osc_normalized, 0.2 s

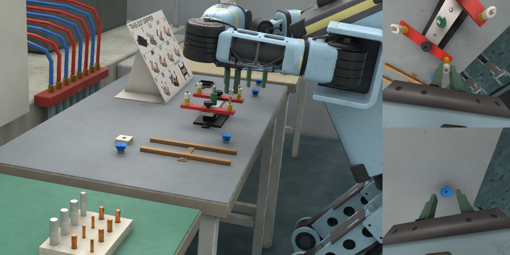R 370 -445 48, 0 1 -100, -94 -35 0, 46. L 383 -28 128, 0 1 -100, -91 -41 -1, 17. Base. Camera 68 1643 581, 24 -92 -32, -96 -27 6

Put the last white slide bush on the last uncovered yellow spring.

[0.000, 0.000, 0.000, 0.000, 0.000, 0.000, 0.17, 0.001, -0.002, -0.022, 0.000, 0.000, 0.000, 0.82, 0.000, 0.000, 0.000]
